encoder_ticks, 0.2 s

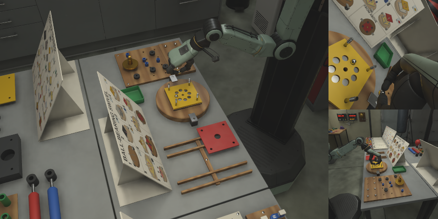R joints 37 -2 120 -10 -79 -14, 430 -310 85, -16 -26 -95, 86 -50 -1, 2, tips 22 40 129, 25 68 131, 8 54 76, -13 52 68. Torso joints 710. Base. Camera 1275 382 1071, -49 -45 -75, -67 75 -2
2471,2021,3417,1936,1148,1884,2,22,40,129,25,68,131,8,54,76,-13,52,68,710,0,0,2048

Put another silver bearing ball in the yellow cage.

2369,2044,3379,1837,1151,1960,0,23,45,126,26,63,128,8,54,76,-13,52,68,710,0,0,2048
